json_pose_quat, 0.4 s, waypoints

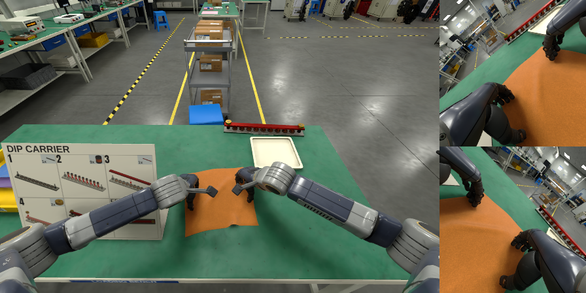R 519 -89 16, 1 4 -100, 93 36 2, 68, tips 15 6 124, 21 88 125, 4 89 125, -13 88 121, -28 88 109. L 492 94 15, 1 -4 -100, -100 6 -1, 67, tips 15 -5 124, 21 -88 125, 4 -87 125, -13 -89 121, -27 -90 109. Base. Head 0 43. Camera 116 0 613, 73 0 -68, 0 -100 0
{"right": {"position": [0.519, -0.089, 0.016], "rotation": [0.007, -0.567, -0.824, -0.018], "gripper": 0.068, "thumb": [0.015, 0.006, 0.124], "index": [0.021, 0.088, 0.125], "middle": [0.004, 0.089, 0.125], "ring": [-0.013, 0.088, 0.121], "little": [-0.028, 0.088, 0.109]}, "left": {"position": [0.492, 0.094, 0.015], "rotation": [0.011, 0.687, -0.726, 0.019], "gripper": 0.067, "thumb": [0.015, -0.005, 0.124], "index": [0.021, -0.088, 0.125], "middle": [0.004, -0.087, 0.125], "ring": [-0.013, -0.089, 0.121], "little": [-0.027, -0.090, 0.109]}, "base": [0.000, 0.000, 0.000], "head": [0.000, 0.749]}

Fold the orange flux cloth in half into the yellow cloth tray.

{"right": {"position": [0.520, -0.090, 0.012], "rotation": [0.007, -0.567, -0.824, -0.017], "middle": [0.004, 0.088, 0.125], "ring": [-0.013, 0.089, 0.121], "little": [-0.027, 0.089, 0.109]}, "left": {"position": [0.492, 0.094, 0.011], "rotation": [0.012, 0.687, -0.726, 0.016], "thumb": [0.015, -0.006, 0.125], "middle": [0.004, -0.089, 0.126], "little": [-0.027, -0.091, 0.109]}, "head": [0.002, 0.750]}
